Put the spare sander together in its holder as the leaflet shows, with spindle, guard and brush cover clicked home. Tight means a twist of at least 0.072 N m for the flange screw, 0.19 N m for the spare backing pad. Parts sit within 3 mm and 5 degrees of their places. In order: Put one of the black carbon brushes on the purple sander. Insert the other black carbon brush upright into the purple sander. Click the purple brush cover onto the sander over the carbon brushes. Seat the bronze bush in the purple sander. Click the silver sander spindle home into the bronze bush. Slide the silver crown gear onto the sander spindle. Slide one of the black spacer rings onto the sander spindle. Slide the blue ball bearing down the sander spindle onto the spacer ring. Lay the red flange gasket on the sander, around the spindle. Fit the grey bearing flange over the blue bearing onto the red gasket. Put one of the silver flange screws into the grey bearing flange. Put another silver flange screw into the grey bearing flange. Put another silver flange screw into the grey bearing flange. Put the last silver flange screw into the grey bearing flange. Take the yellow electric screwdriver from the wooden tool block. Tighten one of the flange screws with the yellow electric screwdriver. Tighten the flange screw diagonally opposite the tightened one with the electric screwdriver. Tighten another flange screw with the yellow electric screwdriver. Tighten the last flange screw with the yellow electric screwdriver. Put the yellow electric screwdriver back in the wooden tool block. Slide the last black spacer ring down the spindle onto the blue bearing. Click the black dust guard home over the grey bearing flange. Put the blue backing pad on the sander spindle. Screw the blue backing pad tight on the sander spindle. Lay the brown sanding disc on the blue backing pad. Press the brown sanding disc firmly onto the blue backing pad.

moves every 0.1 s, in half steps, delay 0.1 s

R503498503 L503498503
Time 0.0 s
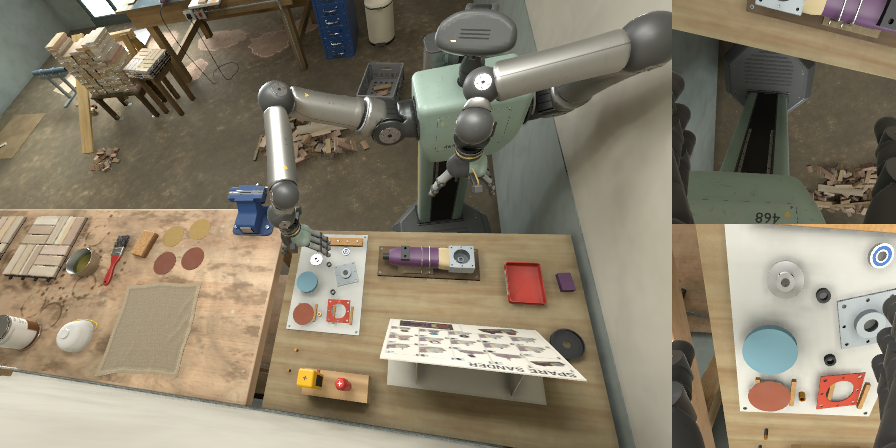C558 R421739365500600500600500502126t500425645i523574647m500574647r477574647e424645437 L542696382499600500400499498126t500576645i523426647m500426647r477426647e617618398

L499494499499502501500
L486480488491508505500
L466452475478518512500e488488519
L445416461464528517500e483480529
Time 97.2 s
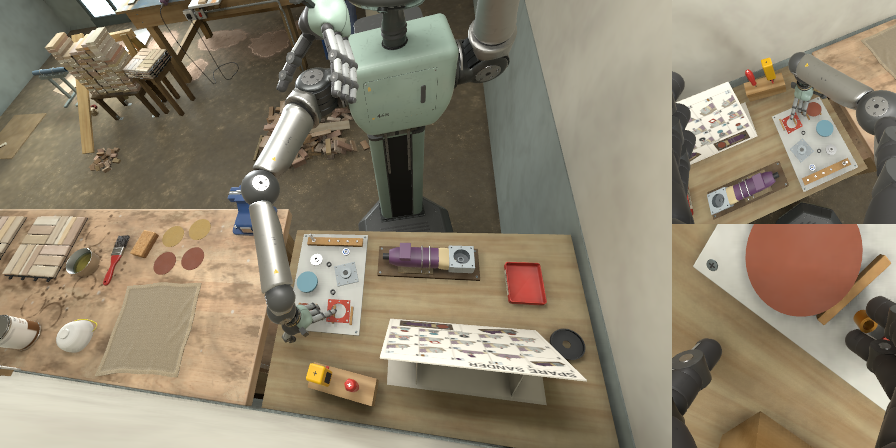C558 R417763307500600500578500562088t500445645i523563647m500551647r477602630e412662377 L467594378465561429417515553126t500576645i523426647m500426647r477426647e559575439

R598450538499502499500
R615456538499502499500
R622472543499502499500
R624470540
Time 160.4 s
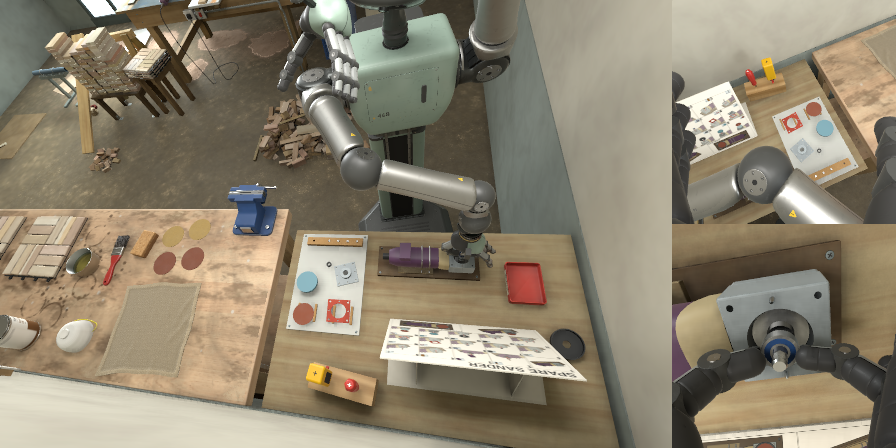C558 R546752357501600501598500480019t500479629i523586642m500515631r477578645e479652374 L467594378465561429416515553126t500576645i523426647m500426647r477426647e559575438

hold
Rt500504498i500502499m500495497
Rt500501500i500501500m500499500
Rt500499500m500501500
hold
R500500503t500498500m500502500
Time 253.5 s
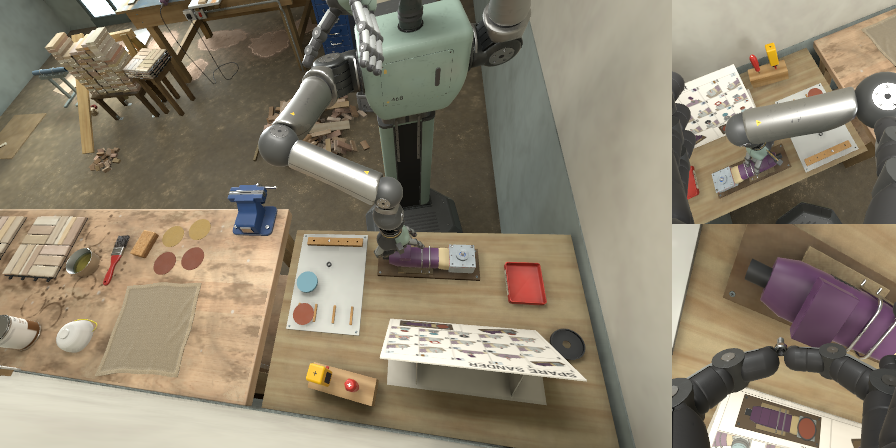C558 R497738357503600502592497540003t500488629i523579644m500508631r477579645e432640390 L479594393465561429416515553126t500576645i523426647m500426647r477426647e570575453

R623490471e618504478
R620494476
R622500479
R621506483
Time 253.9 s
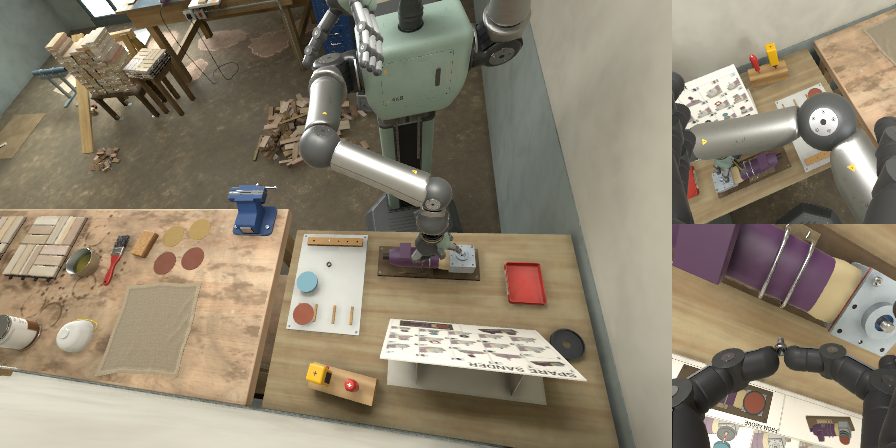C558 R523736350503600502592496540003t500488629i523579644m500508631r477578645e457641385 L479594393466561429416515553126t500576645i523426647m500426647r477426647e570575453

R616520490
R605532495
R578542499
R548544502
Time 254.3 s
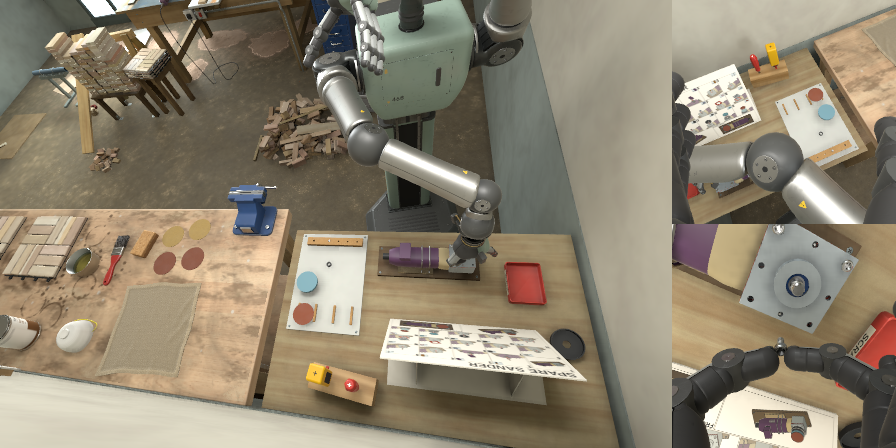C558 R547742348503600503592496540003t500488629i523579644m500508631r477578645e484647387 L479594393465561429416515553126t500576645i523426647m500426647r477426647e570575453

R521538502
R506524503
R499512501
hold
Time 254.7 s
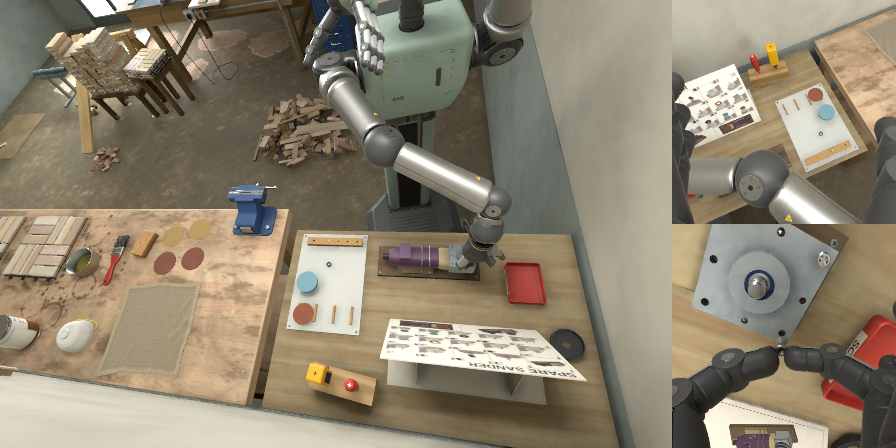C558 R552749348503600502592496540003t500488629i523579644m500508631r477578645e493654390 L479594393465561429416515553126t500576645i523426647m500426647r477426647e570575453

hold
hold
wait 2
R494498503
hold
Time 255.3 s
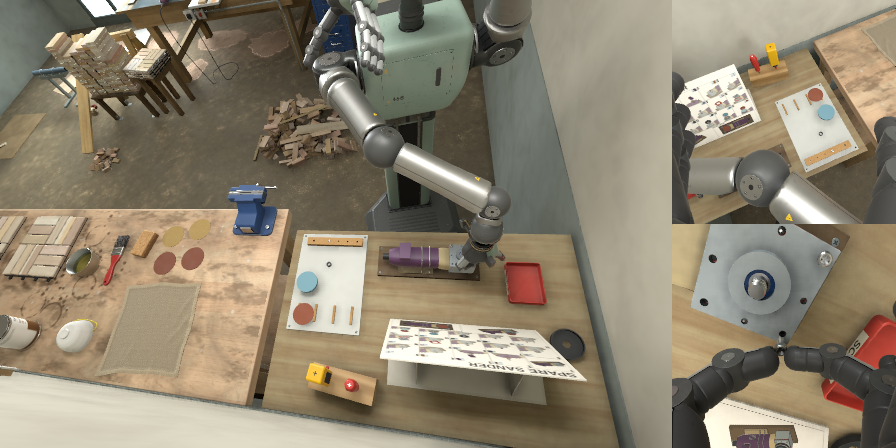C558 R552749348503600502592496540003t500488629i523579644m500508631r477578645e493654390 L479594393465561429416515553126t500576645i523426647m500426647r477426647e570575453

hold
hold
hold
R501500504
R504502504
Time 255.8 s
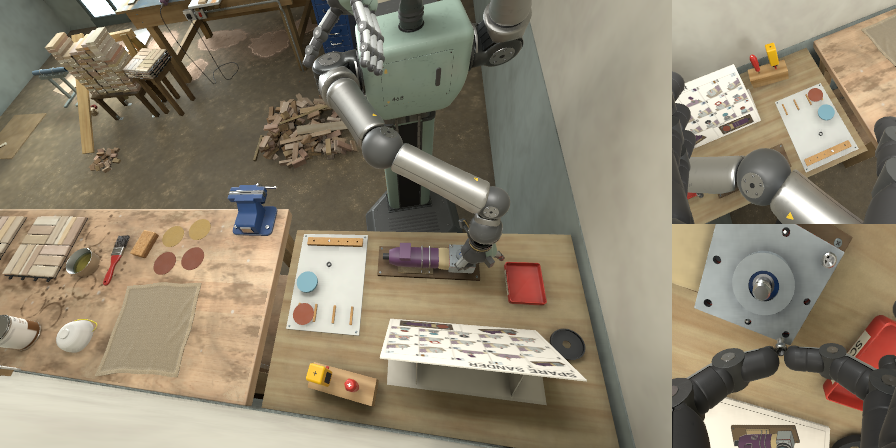C558 R552749348503600502592496540003t500488629i523579644m500508631r477578645e492654390 L479594393465561429416515553126t500576645i523426647m500426647r477426647e570575453

R506506503500500503500
R503508503
R503506503
R500504503
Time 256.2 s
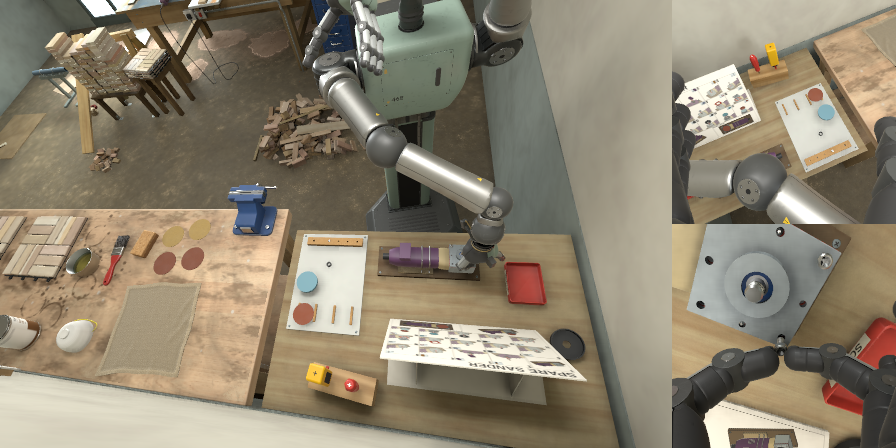C558 R552750349502600502592497540003t500488629i523579644m500508631r477578645e495655391 L479594393465561429416515553126t500576645i523426647m500426647r477426647e570575453

R500504503
R499504501
R499504501
R498506504
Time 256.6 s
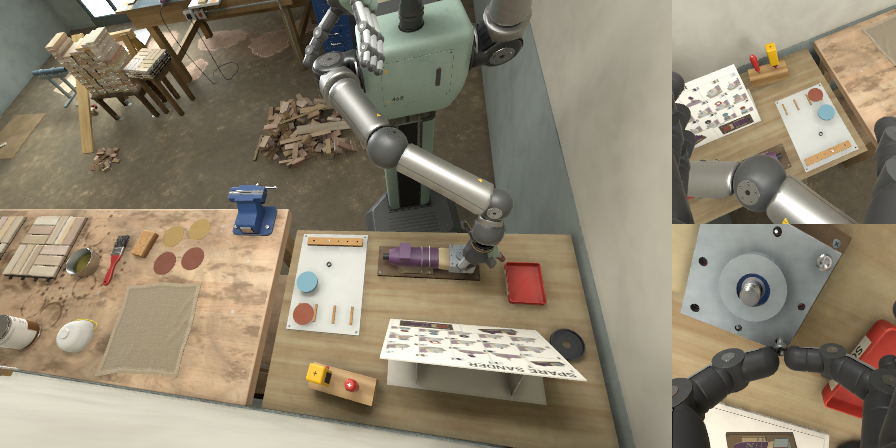C558 R553752349502600502592497540003t500488629i523579644m500508631r477578645e495656391 L479594393465561429416515553126t500576645i523426647m500426647r477426647e570575453

R498504504
Rt500507496i500499501
hold
hold
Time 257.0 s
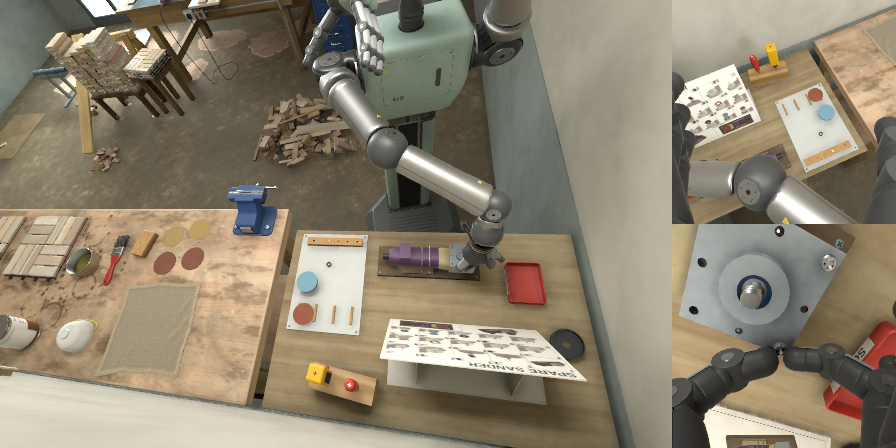C558 R553753348502600502592497540003t500487629i523579645m500507631r477578645e495657391 L479594393465561429416515553126t500576645i523426647m500426647r477426647e570575453

Rt500506496
Rt500505497m500495497
Rt500502499m500498499
Rt500499500m500501500
hold
R500500503t500499500m500502500
Rt500498500
Rt500496500m500504500
Rt500494500i500508496m500506500r500508496
Rt500496500i500514492r500514492
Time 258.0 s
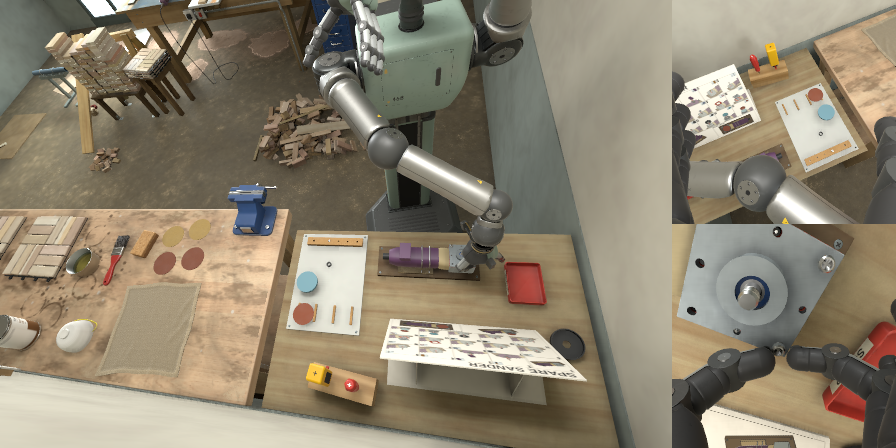C558 R553753349502600502592497540008t500484629i523578645m500510631r477579645e496657391 L479593393465561429416515553126t500576645i523426647m500426647r477426647e570575453

Rt500499500i500514492r500517489
R497494503t500501500i500513491r500515489
R494476505t500502500i500512491r500511492
R486458508500502500500i500510492r500508494e478466491
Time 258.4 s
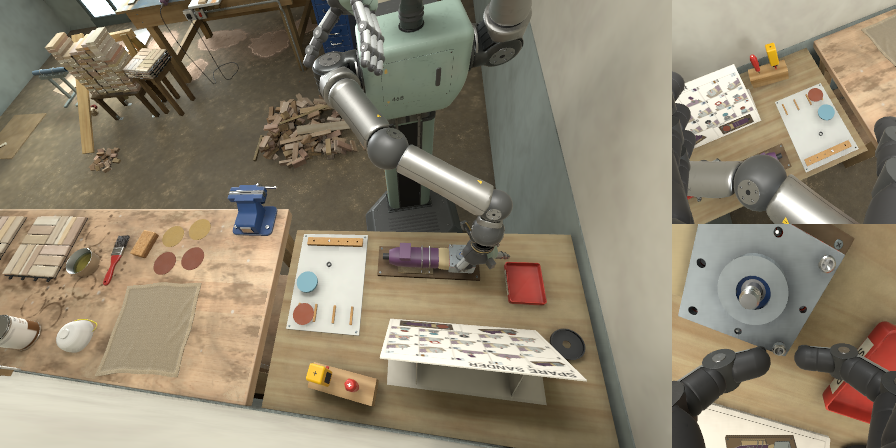C558 R553752349502600502592497540015t500482629i523594636m500515631r477596634e495657391 L479594393465561429416514553126t500576645i523426647m500426647r477426647e570575453

R457456515500506500500e438458481 Le500500497
R424460527500508500500r500502498
R398474534500508500500
R387480537500512500500i500501499
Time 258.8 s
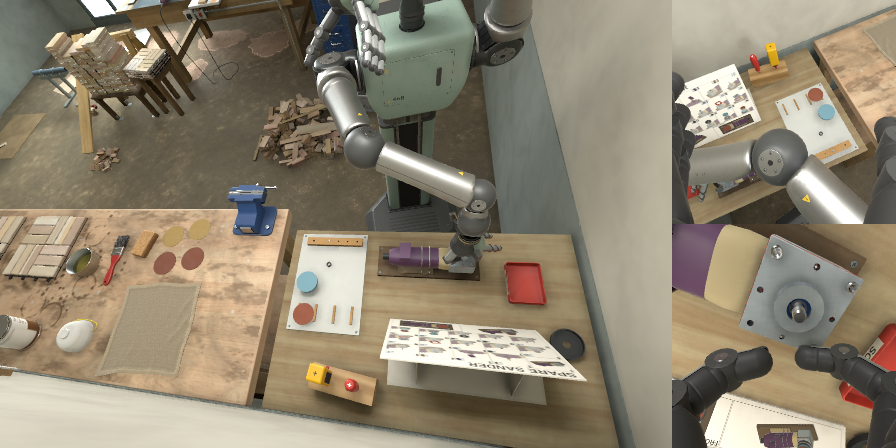C558 R541744353502600501593498536014t500483629i523602630m500515631r477602630e482649387 L479594393465561429416514553126t500576645i523426647m500426647r477426647e571575453

R384490540501514499500r500502498e371484494
R385494541501514499500r500503497e382474506
R384498542501516501500e388476514
R384500542501516501500e389486521
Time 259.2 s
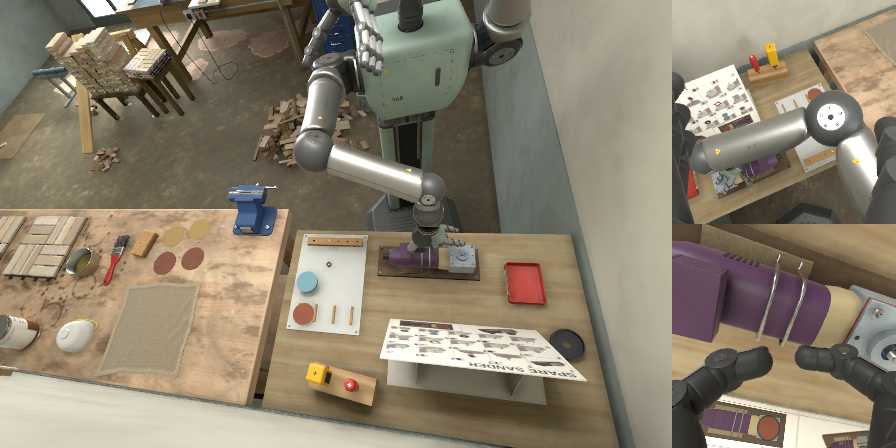C558 R516742360503600501597497526014t500483629i523602629m500515631r477600631e453644385 L478594393465561429416515553126t500576645i523426647m500426647r477426647e571575453

R387502540501516499500e390498528
R384504540500518500500e387504537
R385508541501518501500e395508543
R385510541501516501500e398506551
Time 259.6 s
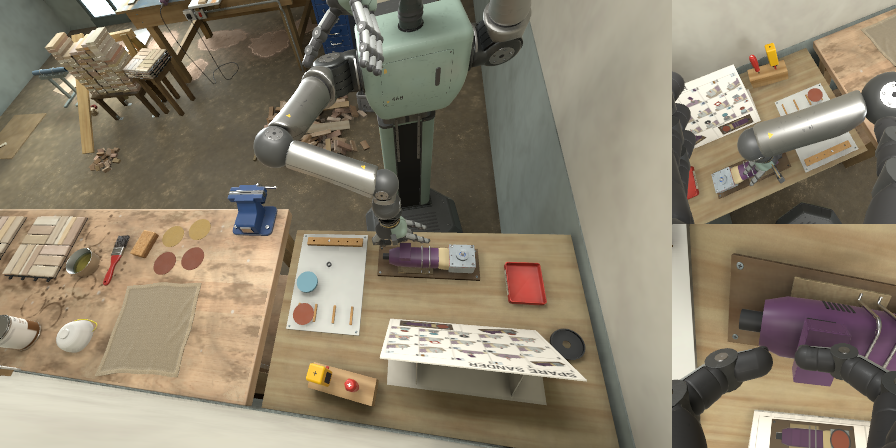C558 R490743369503600500599497513014t500483629i523602629m500515631r477600631e428642391 L478594393465561429416515553126t500576645i523426647m500426647r477426647e571575453

R387510540500516500500
R390512540500516500500
R387516542501516501500
R392518540501514501500
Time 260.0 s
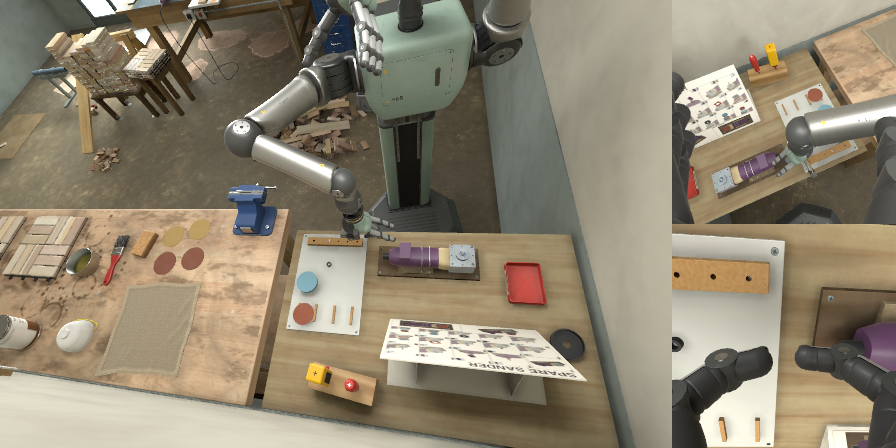C558 R465746377504600500600496501014t500483629i523602629m500515631r477600631e404645405 L478594393465561429416515553126t500576645i523426647m500426647r477426647e571575453

R391524538500512500500
R397530536500512500500
R412538532501510501500
R437538523500506503500
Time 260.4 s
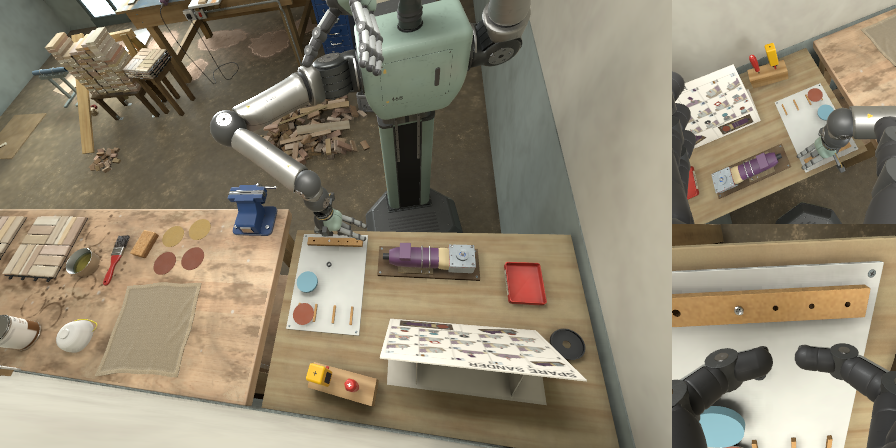C558 R442752384504600500600496491014t500483629i523602629m500515631r477600631e387651424 L478594393465561429416515553126t500576645i523426647m500426647r477426647e571575453

R463534516499504501500
R483526508
R497512503
hold
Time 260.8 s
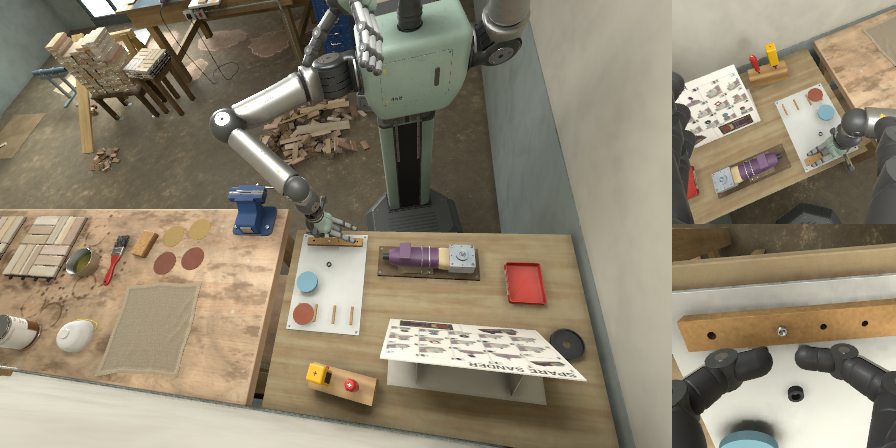C558 R434759387504600499599496489014t500483629i523602629m500515631r477600631e382655431 L478594393465561429416515553126t500576645i523426647m500426647r477426647e571575453

hold
hold
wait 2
R506498500
hold
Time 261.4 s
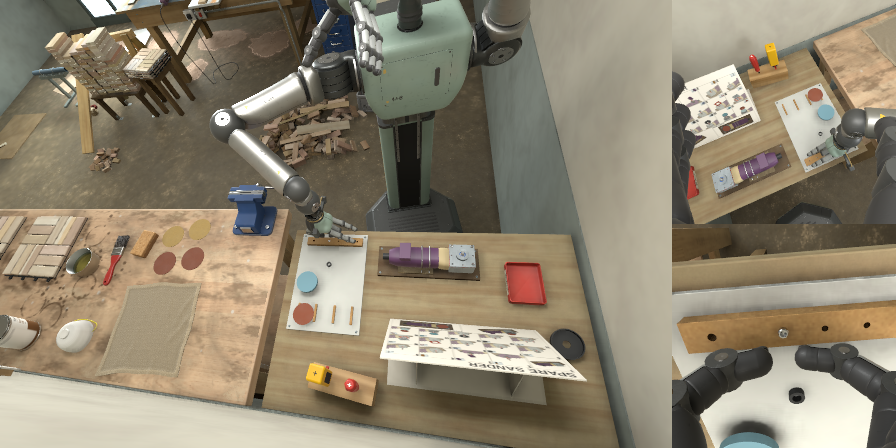C558 R434759387504600499599496489014t500483629i523602629m500515631r477600631e382655431 L478594393465561429416515553126t500576645i523426647m500426647r477426647e571575453

hold
hold
R501510501
R500522500
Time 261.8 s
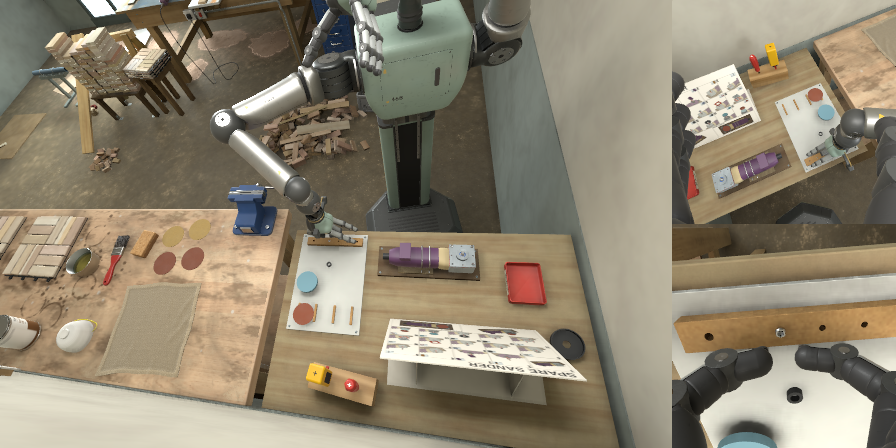C558 R435760386504600499599496489014t500483629i523602629m500515631r477600631e383655431 L478594393465561429416515553126t500576645i523426647m500426647r477426647e571575453

R501528499
R501528499501502501500
R501522501e505516493 Le497500497
R500514503500500500500
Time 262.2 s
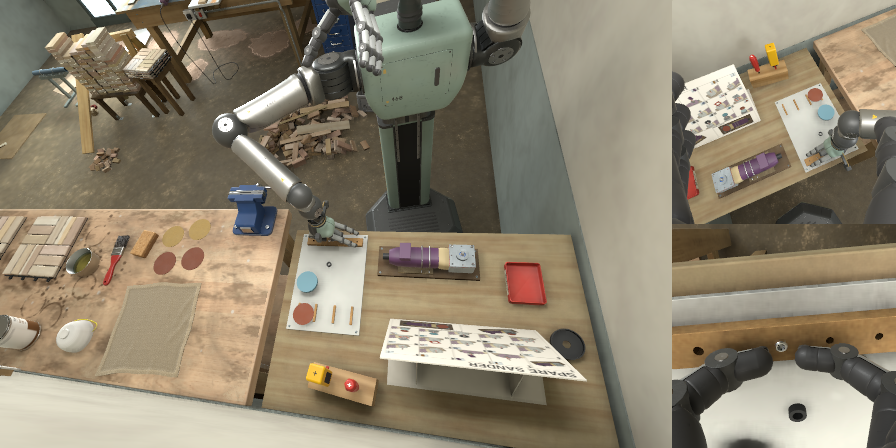C558 R434766386503600500599497488014t500483629i523602629m500515631r477600631e384657428 L478594393465561429416515553126t500576645i523426647m500426647r477426647e571575453

R500506503
hold
hold
hold
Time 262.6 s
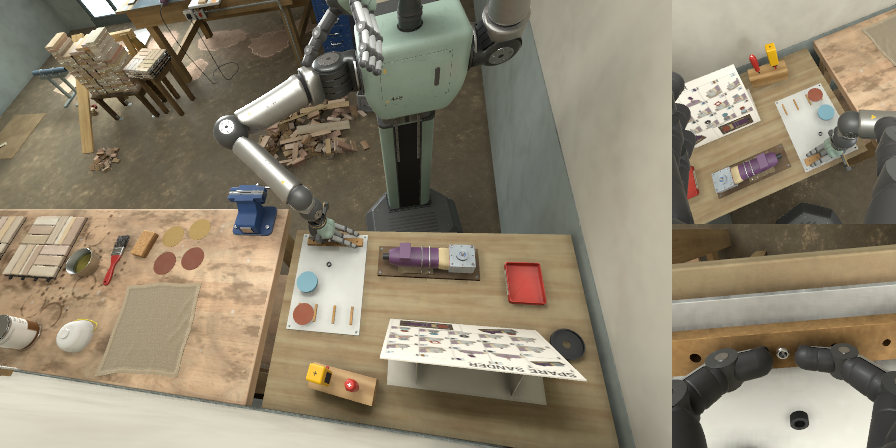C558 R434767386503600500599497488014t500484629i523602629m500515631r477600631e384659428 L478594393465561429416515553126t500576645i523426647m500426647r477426647e571575453

Rt500502500m500498500r500503498
Rt500505500m500495500
R503500503m500495500
Rt500504500m500495500
R503498503499498499500t500504500m500495500
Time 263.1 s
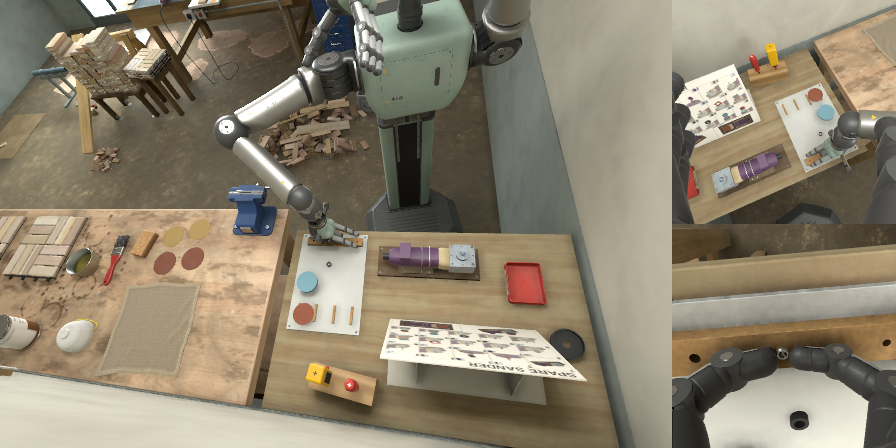C558 R434768386503600500599497488006t500487629i523602629m500511631r477602629e384659428 L478594393465561429416515553126t500576645i523426647m500426647r477426647e571575453

Rt500498500m500498500
Rt500500499i500499501m500497498r500499501
R503500500t500501498i500496503m500495496r500495504
Ri500495504r500494505
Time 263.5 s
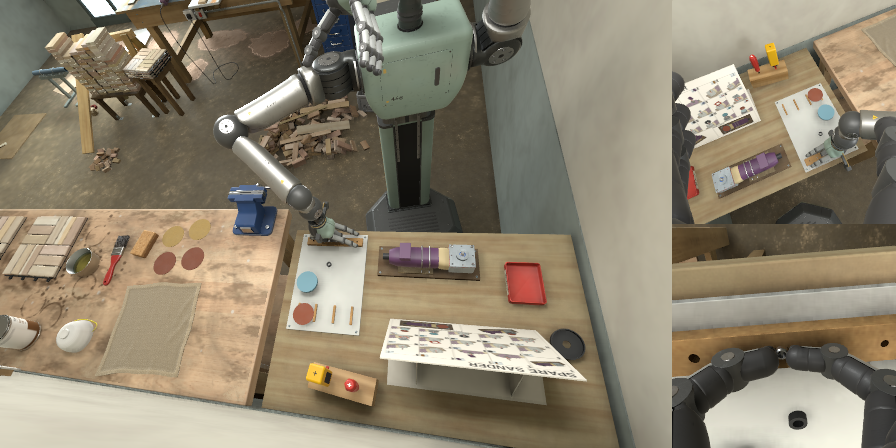C558 R434767386504600499599496489004t500487629i523602629m500509631r477602629e384659429 L478594393465561429416515553126t500576645i523426647m500426647r477426647e571575453

Rt500503498i500494505m500496498r500494505
Rt500504498i500495504m500495498r500494505
Ri500494504r500494505
R501494501t500505498i500493505m500494497r500493505
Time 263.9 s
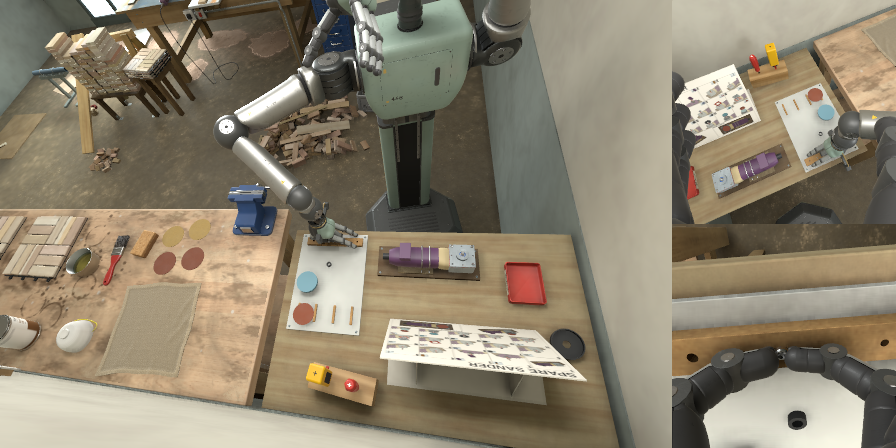C558 R435768386504600499599496489003t500487628i523596634m500508630r477595635e384659429 L478594393465561429416515553126t500576645i523426647m500426647r477426647e571575453

R504474502i500493504m500493497r500494504
R511450500500502500500i500493504
R537436490499506501500t500505497i500493504m500492496r500495503
R569430477500510503500r500494503
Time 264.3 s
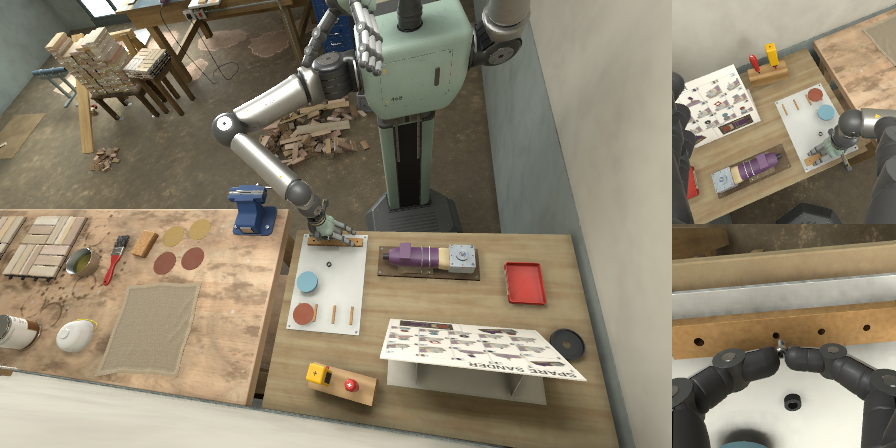C558 R435762386504600499599496488003t500488629i523588639m500508631r477589640e383658430 L478594393465561429416515553126t500576645i523426647m500426647r477426647e571575453

R593434468501512501500i500496503e550464424
R609444462500514500500i500495503r500495502
R616454460500518500500i500495503r500495502
R620462462500520500500i500495503r500495502e597458410
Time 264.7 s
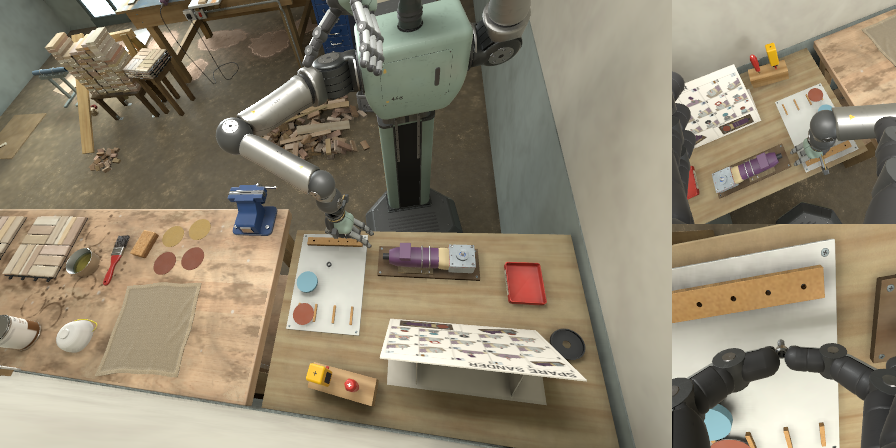C558 R457747378503600498597496478003t500488629i523582643m500508631r477582643e393651416 L479594392465561429416515553126t500576645i523426647m500426647r477426647e571575453

R617470462500520500500e602458419
R618474459500520500500e603476429
R623484459500520500500e609492435
R625490461500520500500e617486444
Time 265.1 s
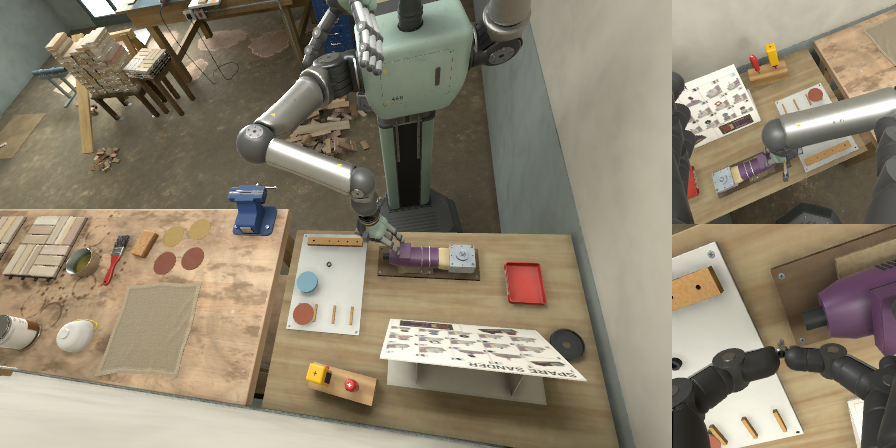C558 R483741369503600499593497463003t500488629i523579645m500508631r477578645e415644398 L478594393465561429416515553126t500576645i523426647m500426647r477426647e571575453

R623496459499520499500e622482455
R623502456497520500500e623498462
R623510459497518500500e624518469
R623516459499516499500e627526478
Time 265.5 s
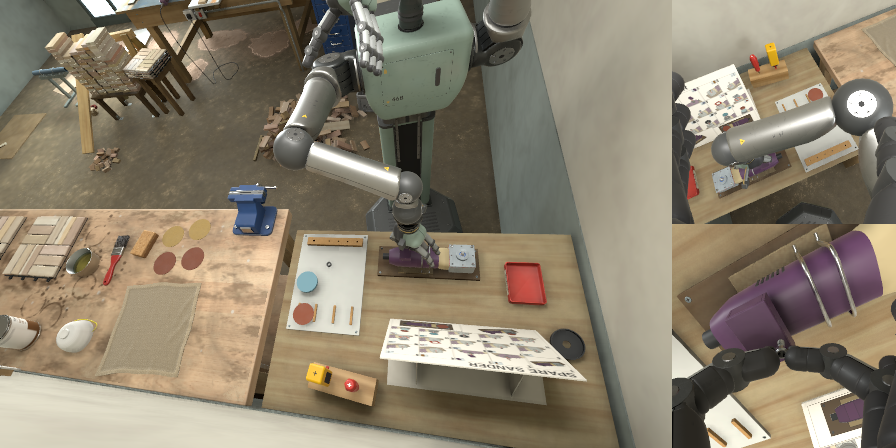C558 R506741361502600498587497451003t500488629i523578645m500508631r477578645e441642387 L479594393466561429416515553126t500576645i523426647m500426647r477426647e570575453

R615522462499514499500e621526489
R597524467499512499500
R573524476497508500500
R549520485497504500500
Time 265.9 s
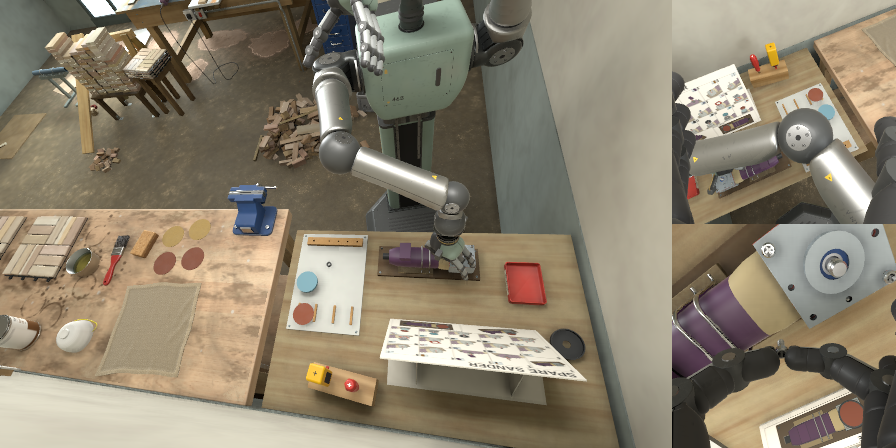C558 R533747352502600499581497441003t500488629i523578645m500508631r477578645e467647384 L479594393465561429416515553126t500576645i523426647m500426647r477426647e570575453

R521512494
hold
R499498501
hold
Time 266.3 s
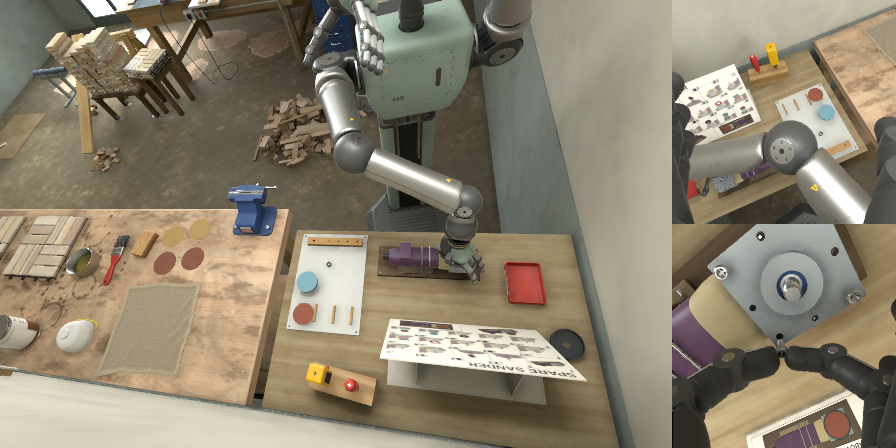C558 R537749350502600498580497440003t500488629i523578645m500508631r477578645e475650385 L479594393465561429416515553126t500576645i523426647m500426647r477426647e570575453

hold
R500502503497500500500
R500506503496500498500
R498508504496500498500
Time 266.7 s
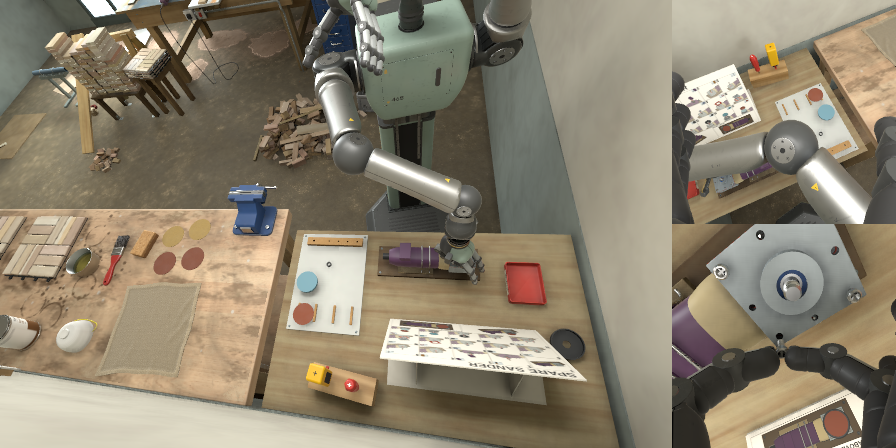C558 R538750350502600496580496441003t500488629i523578645m500508631r477578645e475650385 L479594393465561429416515553126t500576645i523426647m500426647r477426647e570575453

R498506504
R500504503497500500500
R500504503
R500504503
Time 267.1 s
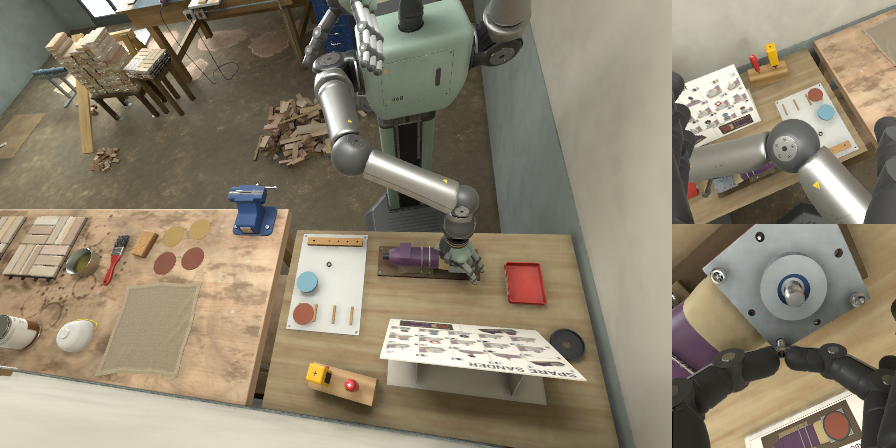C558 R537751350503600494580494441003t500488629i523578645m500508631r477578645e474651385 L479594393465561429416515553126t500576645i523426647m500426647r477426647e570575453

R500504500
R500504500
R500506503
hold
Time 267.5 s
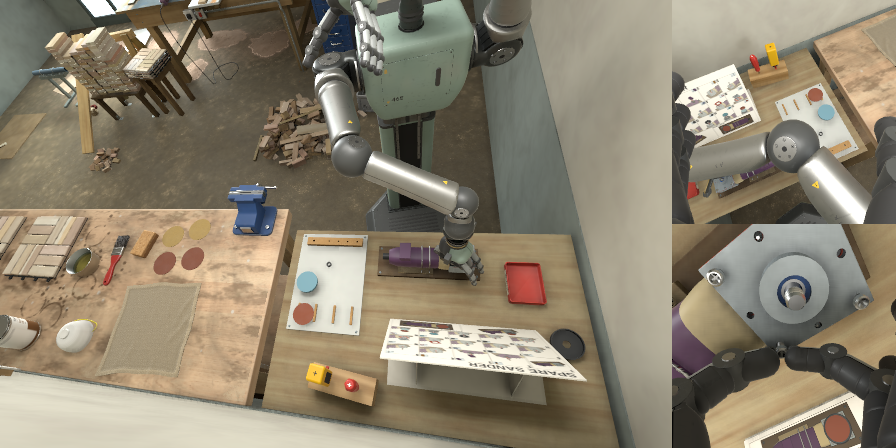C558 R537753350503600494580494440002t500488629i523578645m500508630r477578645e474652385 L479594393465561429416515553126t500576645i523426647m500426647r477426647e570575453

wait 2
Rt500504498m500495497
Rt500501499m500498499
Rt500499500m500501500
hold
Rt500499500
Rt500498500m500502500
Rt500496500m500504500
Rt500495500m500505500
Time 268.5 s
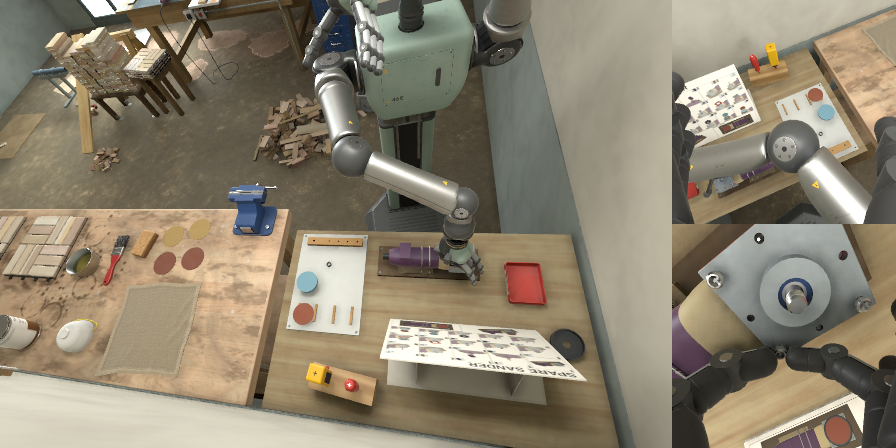C558 R537753350503600494580494441005t500486629i523578645m500509630r477578645e474653385 L479594393465561429416515553126t500576645i523426647m500426647r477426647e570575453

Rt500497500i500512493m500505500r500511494
Rt500499500i500517490r500514492
R499494501i500518489r500518490
R497474500500496500500i500513491r500514491
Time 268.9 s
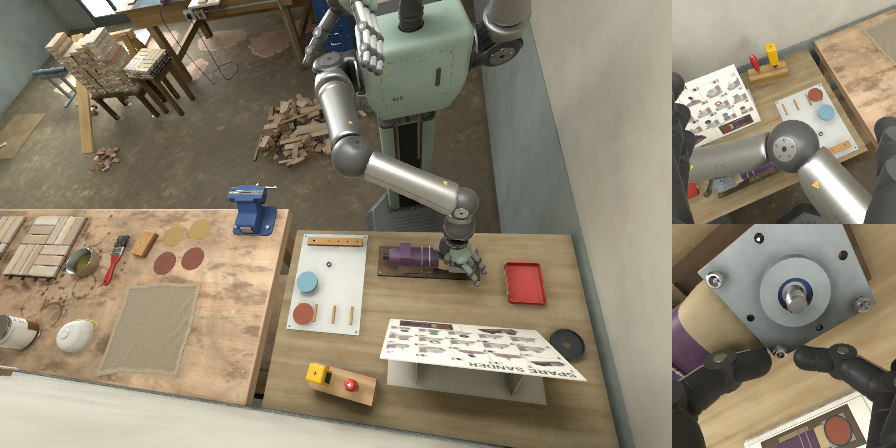C558 R537753350503600494580494441014t500483629i523587641m500514630r477585641e474653385 L479594393465561429416515553126t500576645i523426647m500426647r477426647e570575453

R490452498500492500500i500509493r500511492
R468438489501478501500
R441434481501464501500i500504496
R423444473503454500500r500504496e445448505
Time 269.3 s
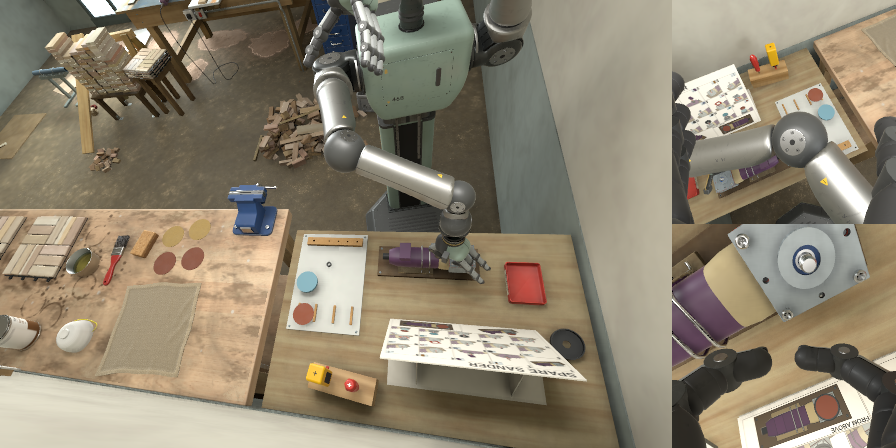C558 R533743348503600495587495451014t500483629i523601631m500515631r477600632e470647385 L479593393465561429416514553126t500576645i523426647m500426647r477426647e570575453

R413456468503448500500i500502498r500503497
R412466467503444503500
R413472468503442503500i500502498r500504497
R413476468501440501500i500504496
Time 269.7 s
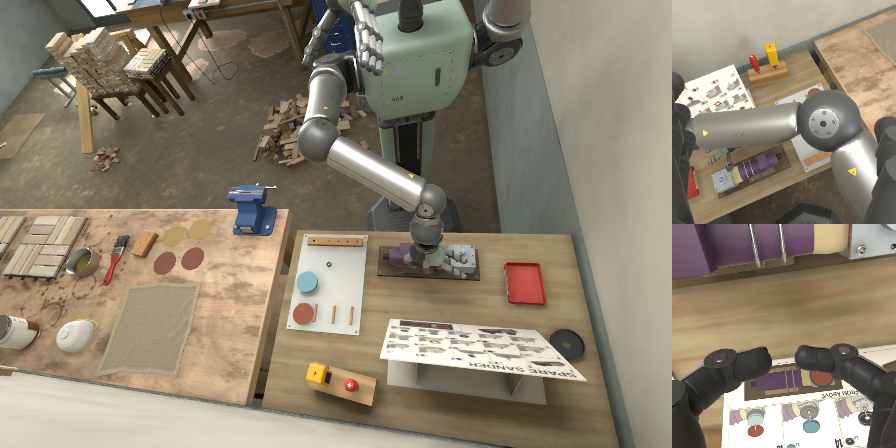C558 R516735342504600497598496483014t500483629i523600632m500515631r477600632e458637386 L478594393465561429416515553126t500576645i523426647m500426647r477426647e570575453

R412478467501438501500r500503497
R412480467500438503500i500503498r500501499
R413482468500440503500e476490506
R409484467500440503500i500504497e470504503
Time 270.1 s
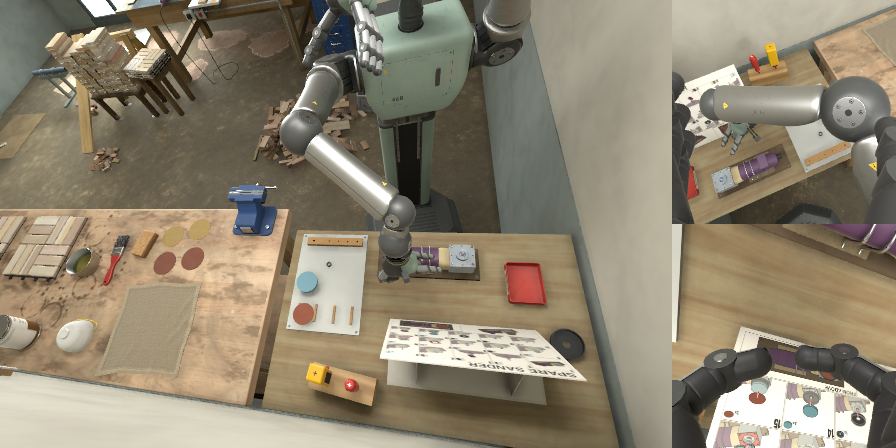C558 R495730333503600500594497534014t500483629i523600631m500515631r477603629e449631388 L478594393465561429416515553126t500576645i523426647m500426647r477426647e570575453

R406486467500444503500i500502498e474506502
R413488468500452503500e479510501
R420490470500462503500
R437496479500472503500i500502498
